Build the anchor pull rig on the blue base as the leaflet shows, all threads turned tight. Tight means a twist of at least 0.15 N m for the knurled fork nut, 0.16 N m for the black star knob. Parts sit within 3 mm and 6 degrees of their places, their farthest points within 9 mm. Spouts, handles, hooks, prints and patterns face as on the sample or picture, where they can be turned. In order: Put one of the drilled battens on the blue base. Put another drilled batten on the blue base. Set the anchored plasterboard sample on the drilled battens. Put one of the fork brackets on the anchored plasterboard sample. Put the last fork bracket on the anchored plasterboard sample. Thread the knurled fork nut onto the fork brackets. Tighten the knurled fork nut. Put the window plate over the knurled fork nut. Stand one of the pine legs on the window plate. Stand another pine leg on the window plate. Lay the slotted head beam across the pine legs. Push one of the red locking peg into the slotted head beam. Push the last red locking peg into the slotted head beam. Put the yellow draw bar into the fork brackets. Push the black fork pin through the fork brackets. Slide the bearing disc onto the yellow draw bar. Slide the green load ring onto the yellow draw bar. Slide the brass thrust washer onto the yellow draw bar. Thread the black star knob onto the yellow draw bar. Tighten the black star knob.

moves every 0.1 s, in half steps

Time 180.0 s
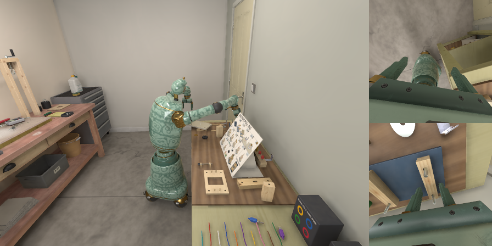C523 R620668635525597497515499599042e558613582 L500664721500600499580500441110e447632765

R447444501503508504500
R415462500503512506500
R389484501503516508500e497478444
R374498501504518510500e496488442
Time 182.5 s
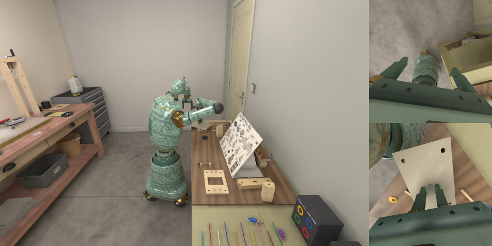C523 R529672636501600500558500582023e558611569 L500664721500600499580500441110e447632765

R498524500
R500514500
hold
R498500498
hold
R500500500500500500477
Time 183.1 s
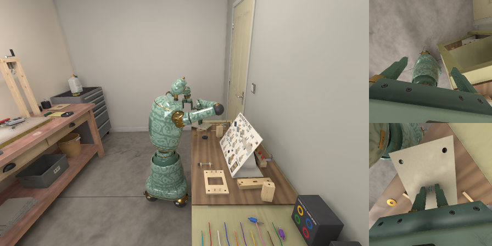C523 R529675636500600500558500582023e559613569 L500664721500600499580500441110e447632765

hold
hold
R498498498
hold
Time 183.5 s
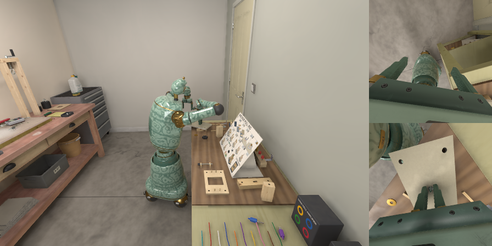C523 R529675636500600500558500582015e559613569 L500664721500600499580500441110e447632765

hold
hold
hold
R500482500
R500462500
